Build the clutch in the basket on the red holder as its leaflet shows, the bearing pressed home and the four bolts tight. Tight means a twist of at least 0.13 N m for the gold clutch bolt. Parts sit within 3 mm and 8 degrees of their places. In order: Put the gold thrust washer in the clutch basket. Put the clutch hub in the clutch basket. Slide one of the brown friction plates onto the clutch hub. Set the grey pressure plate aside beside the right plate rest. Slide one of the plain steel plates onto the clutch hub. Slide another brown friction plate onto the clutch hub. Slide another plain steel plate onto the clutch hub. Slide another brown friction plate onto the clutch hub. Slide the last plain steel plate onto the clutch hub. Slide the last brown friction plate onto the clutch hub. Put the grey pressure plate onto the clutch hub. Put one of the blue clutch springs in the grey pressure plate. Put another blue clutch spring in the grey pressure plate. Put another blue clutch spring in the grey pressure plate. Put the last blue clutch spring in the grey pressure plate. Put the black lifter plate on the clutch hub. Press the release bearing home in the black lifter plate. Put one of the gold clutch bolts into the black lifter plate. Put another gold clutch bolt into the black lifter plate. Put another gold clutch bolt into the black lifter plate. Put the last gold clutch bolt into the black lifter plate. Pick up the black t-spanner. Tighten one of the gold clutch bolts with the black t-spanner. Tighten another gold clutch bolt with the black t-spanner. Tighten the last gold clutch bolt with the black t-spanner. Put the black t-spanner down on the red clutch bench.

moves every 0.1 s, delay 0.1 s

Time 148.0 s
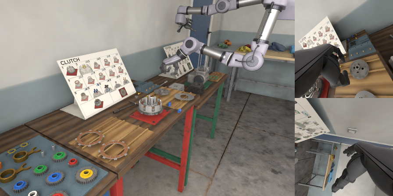C523 R599535717586545525480484597096t515488623i526605624m505606625r484606622l460602603e633489646 L533586543494600505597507477015t515475609i523433610m505457574r489460566l473462559e632554501

hold
hold
hold
hold
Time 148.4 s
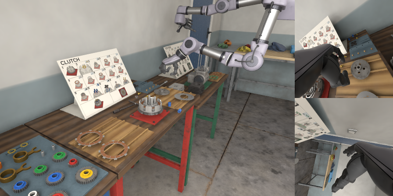C523 R598535716586545525480484597096t515488623i526605624m505606625r484606622l460602603e633489645 L532586542494600505597507477015t515475609i523433610m505457574r489460566l473462559e631554500

hold
L506508497499500499500
L512517494499499498500
L520526491498499498500
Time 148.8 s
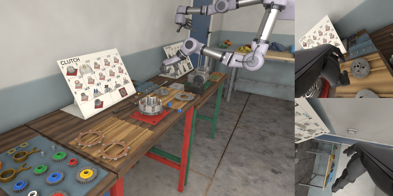C523 R598535716586545525480484597096t515488623i526605624m505606625r484606622l460602603e633489645 L534588541495600504597506477015t515475609i523433610m505457574r489460566l473462559e632554500

L524532489498498497500
L524536489498498497500
L520536491498499497500
L512530495
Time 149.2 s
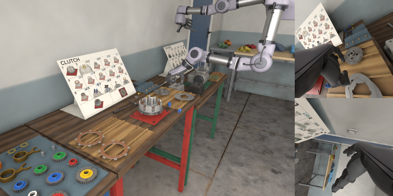C523 R599535716586545525480484597096t515488623i526605624m505606625r484606622l460602603e633489645 L543602537499600501598501480015t515475609i523433610m505457574r489460566l473462559e641554498

L505522498
L501511499
L500504500
hold
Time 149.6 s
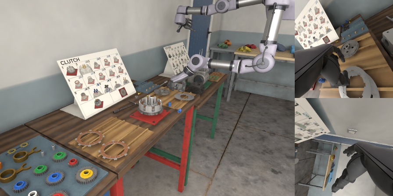C523 R598535716586545525480484597096t515488623i526605624m505606625r484606622l460602603e633489645 L546610536500600500598500480015t515475609i523433610m505457574r489460566l473462559e644555498

hold
L500507500500499500500
L500514499
L500515500499499500500
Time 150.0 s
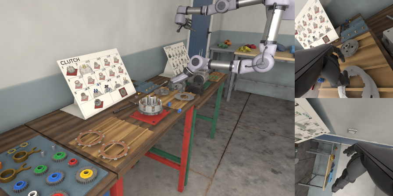C523 R598535716586545525480484597096t515488623i526605624m505606625r484606622l460602603e633489645 L546612536500600500598500481015t515475609i523433610m505457574r489460566l473462559e644555499

L500511500
L500508500
L500505499
hold
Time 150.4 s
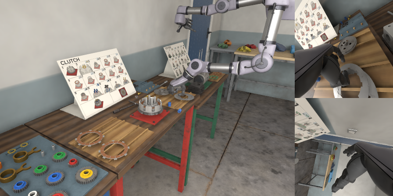C523 R598535716586545525480484597096t515488623i526605624m505606625r484606622l460602603e633489645 L546617536500600499598500481015t515475609i523433610m505457574r489460566l473462559e644555500

L500501500
Lt500497500i500502500
Lt500494500i499505500
hold
Lt500497500i499505500
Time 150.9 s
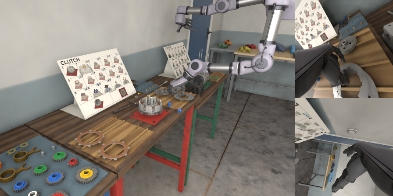C523 R598535716586545525480484597096t515488623i526605624m505606625r484606622l460602603e633489645 L546617536500600499598500481010t515471608i522437610m505457574r489460566l473462559e643555500

Lt500499500i499505500
Lt500499500i499505500
Lt500498500i500505500
Lt500497500i500501500
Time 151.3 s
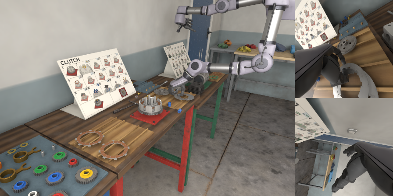C523 R598535716586545525480484597096t515488623i526605624m505606625r484606622l460602603e633489645 L546617536500600499598500481004t516468608i522442610m505457574r489460566l473462559e643555500

Lt500499500i500499500
Lt501497499i500504498
Lt501494497i500508496m500500497r500500497l500500498
L500500500t501492496i499511494
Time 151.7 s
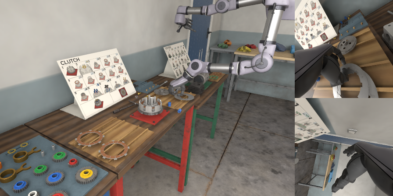C523 R598535716586545525480484597096t515488623i526605624m505606625r484606622l460602603e633489645 L546617536500600499598500481003t516467608i522443610m505457574r489460566l473462559e644555500

Lt501491496i499510494m500500497r500500497l500500497
Lt501490496i499511494m500500497r500500497
Lt502490496m500500497l500500498
Lm500500497r500500497l500500498
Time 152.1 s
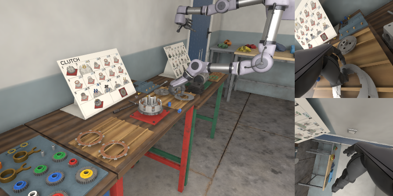C523 R598535716586545525480484597096t515488623i526605624m505606625r484606622l460602603e633489645 L546617536500600499598500481003t515468608i522444610m505457569r489460562l473462556e643555500

hold
L500500500i499510494m500500497r500499497l500499498
L500496500
L500489500m500500497r500499498l500499498
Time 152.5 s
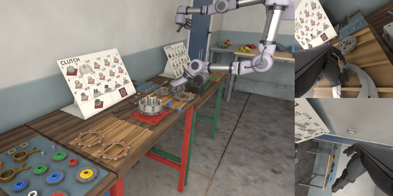C523 R598535716586545525480484597096t515488623i526605624m505606625r484606622l460602603e633489645 L546617536500600499598500481003t515468609i522444610m505456566r488460558l473462554e643555500

L500480500
L499472500t502489494m500499498r500499499l500499498
L497467497
L493464493500499500500
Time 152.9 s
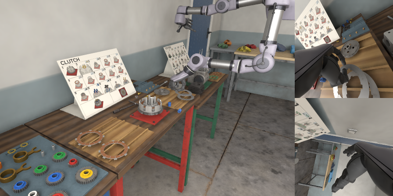C523 R599535716586545525480484597096t515488623i526605624m505606625r484606622l460602603e633489645 L545607536500600500598500481004t515468609i522444610m505456563r488458557l472461551e644555499

L481472480501498500500r500499499l500499500
L468483467501496501500
L462488459500495501500
L463489460501495501500
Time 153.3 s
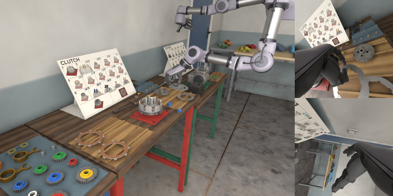C523 R598535716586545525480484597096t515488623i526605624m505606625r484606622l460602603e633489646 L536597525499600500599501485004t515468609i522444610m505456563r488457556l472460551e636552488

L463490460501495501500
L463489460500495502500
L462488460500495502500
L464490461500496502500
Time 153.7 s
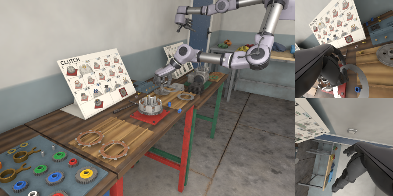C523 R598535716586545525480484597096t515488623i526605624m505606625r484606622l460602603e633489645 L519592508497600501600503493004t515468609i522444610m505456563r488457556l472460551e622543475

L463490460500495502500
L463490459500495502500
L464492462500495502500
L469497467500496502500
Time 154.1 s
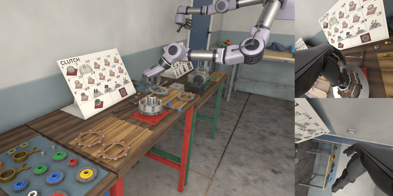C523 R598535716586545525480484597096t515488623i526605624m505606625r484606622l460602603e633489645 L503588491495600502600505499004t515468609i522444610m505456563r488457556l472460551e611535469

L479507478
L491515490500499501500
L499514498
hold
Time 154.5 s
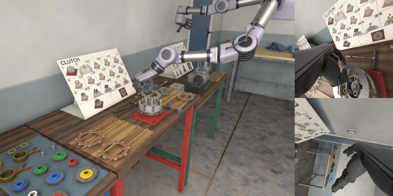C523 R598535716586545525480484597096t515488623i526605624m505606625r484606622l460602603e633489645 L496591482493600502600507503004t515468609i522444610m505456563r488457556l472460551e604533472

L500500500499500500500
hold
hold
hold
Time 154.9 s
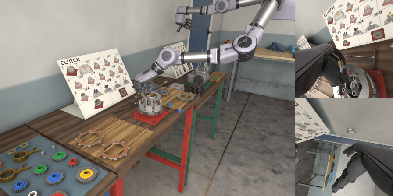C523 R598535716586545525480484597096t515488623i526605624m505606625r484606622l460602603e633489645 L496592482493600502600507503004t515468609i522444610m505456563r488457556l472460551e604533473

L499500500499498498500
L499501499499497497500
L499503500499498498500
L500505500
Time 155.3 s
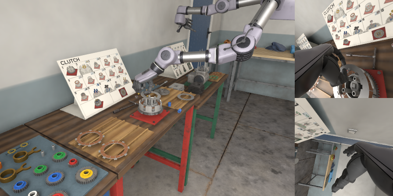C523 R598535716586545525480484597096t515488623i526605624m505606625r484606622l460602603e633489645 L496592482495600501600505505004t515468609i522444610m505456563r488457556l472460551e603533474

L501505500
L500505500
L500505500
L500505500t503488494i499509495
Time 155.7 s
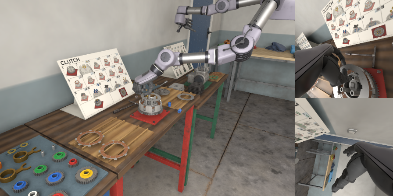C523 R598535716586545525480484597096t515488623i526605624m505606625r484606622l460602603e633489645 L496595482496600500600504506004t515468609i522444610m505456563r488457556l472460551e603534476

L500505500
L499505500
L500505500
L500506500
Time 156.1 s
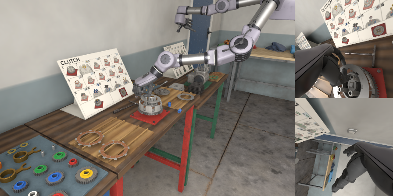C523 R598535716586545525480484597096t515488623i526605624m505606625r484606622l460602603e633489645 L496597482496600500600504506004t515468609i522444610m505456563r488457556l472460551e602535477

L500506500
L500506500
L500505500
L500505500
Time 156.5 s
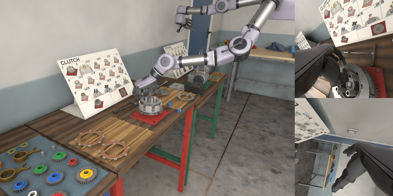C523 R598535716586545525480484597096t515488623i526605624m505606625r484606622l460602603e633489645 L496599482496600500600504506004t515468609i522444610m505456563r488457556l472460551e602535479

L500505500
L500505500
L500503500
hold
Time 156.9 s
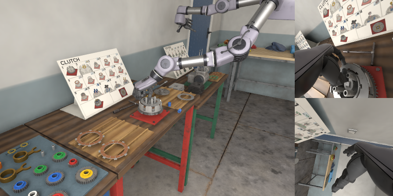C523 R598535716586545525480484597096t515488623i526605624m505606625r484606622l460602603e633489645 L496602482496600500600504506004t515468609i522444610m505456563r488457556l472460551e601536480

hold
Lt502494497i500505497
Lt499500500i500501500
Lt500501500i500499500
hold
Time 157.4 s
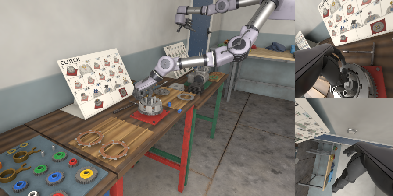C523 R598535716586545525480484597096t515488623i526605624m505606625r484606622l460602603e633489645 L496602482496600500600504506004t515468609i522444611m505456563r488457556l472460551e601536480

Lt500502500i500498500
Lt500502500i500498500
Lt500505500i500495500m500500501
Lt500506500i501492500m500501505r500502505l500502504
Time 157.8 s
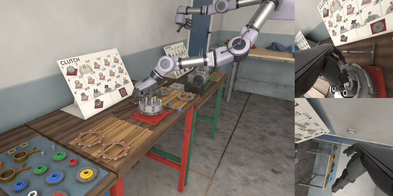C523 R598535716586545525480484597096t515488623i526605624m505606625r484606622l460602603e633489645 L496602482496600500600504506007t515470609i522442611m505456563r488457556l472460551e601536480

Lt500504500m500502507r500501505l501503505
Li500497499m500501507r500500506l501502506
Lt500499499m500500506r500501505l500501504
Lt500498499m500499504r500501505l500500503
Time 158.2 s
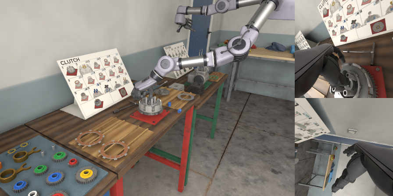C523 R598535716586545525480484597096t515488623i526605624m505606625r484606622l460602603e633489645 L496602482496600500600504506014t515475609i523435610m505457571r488458562l473462557e601536480

Lr500501503
Ll500500501
Lm500500501
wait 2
L500490500
L500480500i500499500
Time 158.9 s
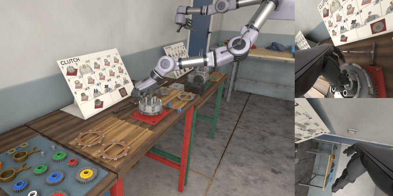C523 R598535716586545525480484597096t515488623i526605624m505606625r484606622l460602603e633489645 L496602482496600500600504506012t515473608i522435609m505457574r489460565l473462559e601536480

L500474500
L500474500
L500475500
L500479500
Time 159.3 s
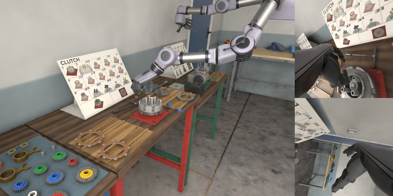C523 R598535716586545525480484597096t515488623i526605624m505606625r484606622l460602603e633489645 L496592482496600500600504506013t515473608i523434610m505457574r489460565l473462559e603533474

L500487500r500500501
hold
L500500500
hold
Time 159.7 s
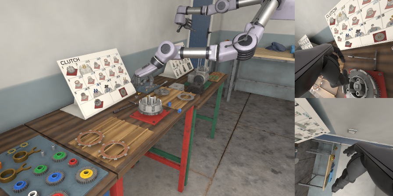C523 R598535716586545525480484597096t515488623i526605624m505606625r484606622l460602603e633489645 L496586482496600500600504506013t515473608i523434610m505457574r489460566l473462559e603531471

hold
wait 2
L499500499
hold
hold
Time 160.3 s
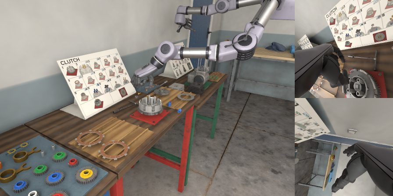C523 R598535716586545525480484597096t515488623i526605624m505606625r484606622l460602603e633489645 L496586482496600500600504506013t515473608i523434610m505457574r489460566l473462559e603531471

hold
B500503500
B500510500
B500520500
B500531500
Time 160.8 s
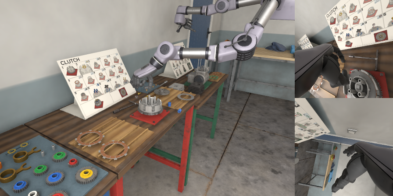C523 R597535714586545525480483597096t515488623i526605624m505606625r484606622l460602603e632489644 L494586480496600500600504506013t515473608i523434610m505457574r489460566l473462559e602531470

B500541500
B500550500
B501557500
B501562500
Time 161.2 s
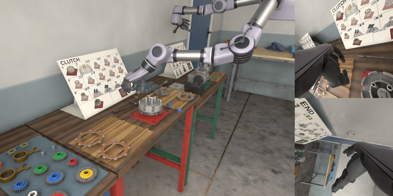C523 R587535698586545525480484597096t515488623i526605624m505606625r484606622l460602603e623489630 L484586464496600500600504506013t515473608i523434610m505457574r489460566l473462559e593531456

B500565499
B500567499
B500567500
B500566500
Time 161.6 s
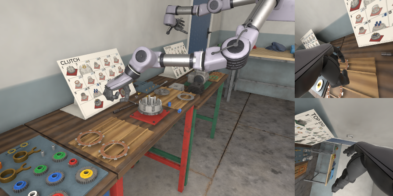C523 R572535674586545525480484597096t515488623i526605624m505606625r484606622l460602603e608489607 L469586440496600500600504505013t515473608i523434610m505457574r489460566l473462559e578531433

B500561500
B500556500
B500550500
B501543500
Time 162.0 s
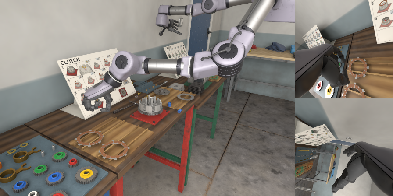C523 R558535652586545525480484597096t515488623i526605624m505606625r484606622l460602603e594489584 L455586418496600500600504505013t515473608i523434610m505457574r489460566l473462559e563531409

B501534500
B500523500
B500513500
hold
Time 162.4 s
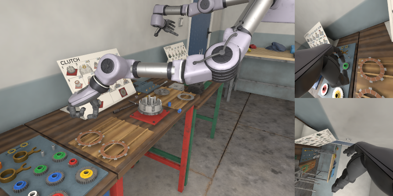C523 R550535641586545525480484597096t515488623i526605624m505606625r484606622l460602603e585489571 L447586407496600500600504505013t515473608i523434610m505457574r489460566l473462559e555531396

hold
hold
hold
hold
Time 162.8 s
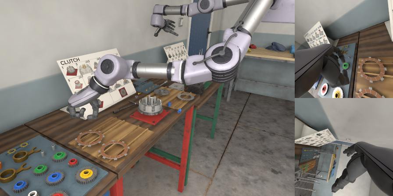C523 R551535641586545525480484597096t515488623i526605624m505606625r484606622l460602603e585489570 L447586407496600500600504505013t515473608i523434610m505457574r489460566l473462559e554531396

hold
hold
L506508501500502499500
L514517501500504499500
L522527502500507498500
